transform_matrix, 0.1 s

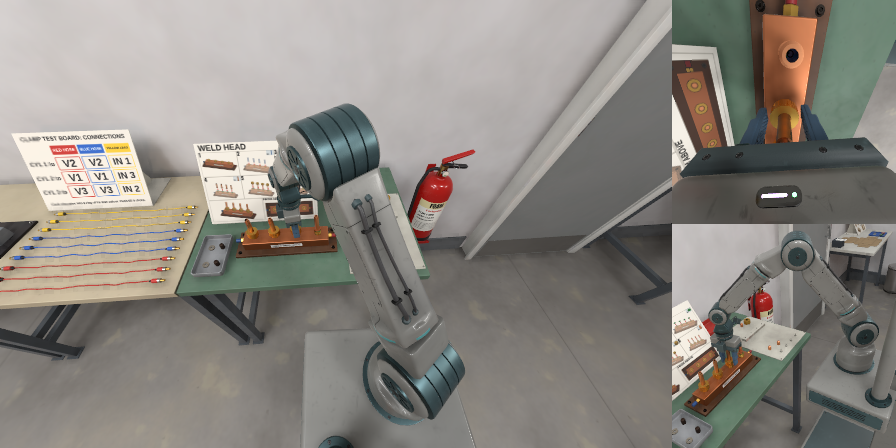R 498 266 76, 0 0 -100, -98 -18 0, 46. Base. Head -2 50. Camera 1 147 678, 65 -3 -76, -4 -100 0
matrix: 0.181 -0.984 0.002 0.498 -0.984 -0.181 -0.001 0.266 0.001 -0.001 -1.000 0.076; gripper: 0.046
base: 0.000 0.000 0.000
head: -0.043 0.866

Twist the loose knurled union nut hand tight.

matrix: 0.621 -0.784 0.002 0.497 -0.784 -0.621 0.000 0.266 0.002 -0.001 -1.000 0.076
head: -0.041 0.866
